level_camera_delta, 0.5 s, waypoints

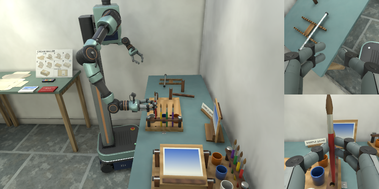R 35 581 937, 100 1 0, 0 0 -100, 6, tips 0 -12 145, 12 11 146, -12 11 146. L -55 575 1692, 52 70 -49, -85 34 -41, 22, tips 0 20 146, 12 -19 147, -12 -19 146. Base. Camera 767, -3 48 88, 100 6 0

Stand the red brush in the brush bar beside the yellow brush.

R497508504500500499494t500520490i500484493m500484493 L500500500500500500499t500500500i500501499m500500500 B500500499
